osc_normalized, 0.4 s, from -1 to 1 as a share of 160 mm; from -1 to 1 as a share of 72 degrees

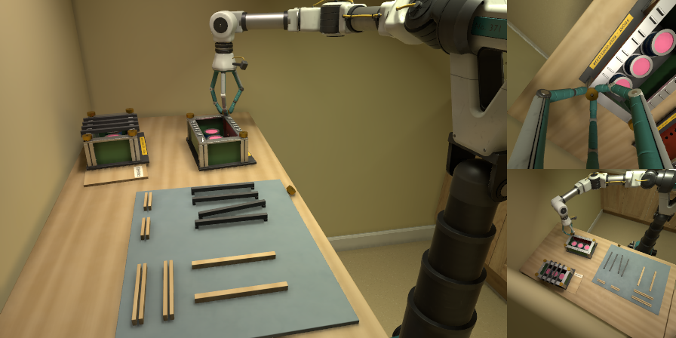R 403 -722 104, 0 0 -100, 99 16 0, 20, tips 0 -16 199, 16 5 199, -12 11 199. Base. Camera 683 558 521, -26 -86 -44, -96 28 1

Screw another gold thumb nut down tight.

[0.003, 0.004, -0.002, -0.001, 0.002, -0.108, 0.95, 0.000, 0.000, 0.000, -0.014, 0.020, -0.002, -0.007, -0.011, -0.002, 0.000, 0.000, 0.000]
